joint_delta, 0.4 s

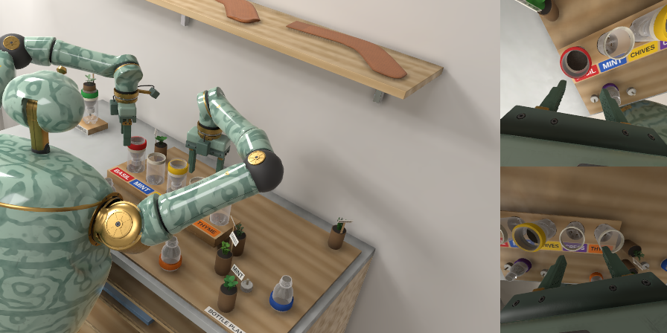R joints 150 50 -116 110 -96 111 14, 462 -250 182, 0 0 -100, 6 -100 0, 68. L joints 144 13 -114 88 -80 97 -16, 505 40 177, 0 0 -100, -76 -65 0, 63. Torso joints 207. Base. Camera -591 -710 929, 81 26 -52, 38 -91 15

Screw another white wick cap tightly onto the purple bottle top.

R500500500499500500499500 L492608523804459382624494 B500500500
